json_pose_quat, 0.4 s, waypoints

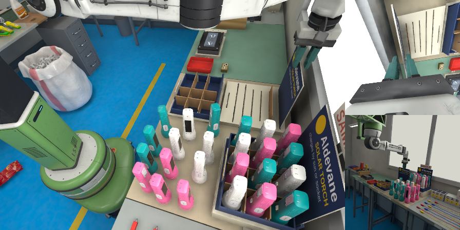R 1016 -63 222, 0 0 -100, -93 36 0, 22. Base. Camera 614 -548 630, -5 63 -78, 99 -6 -11
{"arm": {"position": [1.016, -0.063, 0.222], "rotation": [0.001, 0.565, -0.825, 0.002], "gripper": 0.022}, "base": [0.000, 0.000, 0.000]}

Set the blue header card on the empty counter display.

{"arm": {"position": [1.017, -0.063, 0.211], "rotation": [0.000, 0.565, -0.825, 0.002], "gripper": 0.016}}
